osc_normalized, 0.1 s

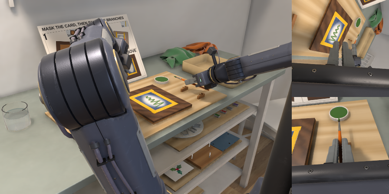R 592 -212 61, 82 28 -51, 32 -95 0, 7. L 468 109 191, 56 -50 -66, 49 -44 75, 6. Base. Camera -265 373 506, 81 -37 -45, -41 -91 3

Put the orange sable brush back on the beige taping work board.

[0.001, -0.006, -0.038, 0.005, 0.003, -0.003, 1.00, 0.000, 0.000, 0.000, 0.000, 0.000, 0.000, 0.85, 0.000, 0.000, 0.000]
